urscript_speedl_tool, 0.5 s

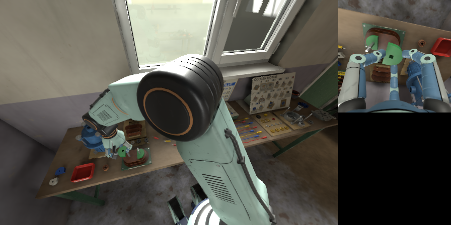R -245 544 264, -1 100 0, -99 -1 11, 37, tips 0 -30 146, 23 13 146, -20 10 145. Base. Head -26 46. Camera 1427, 0 72 70, 100 0 0

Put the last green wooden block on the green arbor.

speedl(in_tool([-0.024, -0.008, 0.021, 0.00, 0.00, 0.00]), a=5)
rq_move(215)
set_thumb([0.000, 0.000, 0.000])
set_index([0.000, 0.000, 0.000])
set_middle([0.000, 0.000, 0.000])
set_base([0.000, 0.000, 0.000])
set_head([0.00, 0.00])
